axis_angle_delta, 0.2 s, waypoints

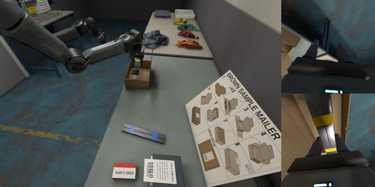R 593 -110 901, 12 16 -98, -79 61 0, 46. L 486 216 917, 38 0 -93, 0 100 0, 60. Base. Camera 190 -833 1394, 37 62 -69, 86 -51 0

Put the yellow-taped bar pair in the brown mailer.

right position: 0.5 -0.3 -2.1; gripper: 3.6
left position: 0.0 0.0 0.0
base: 0.0 0.0 0.0
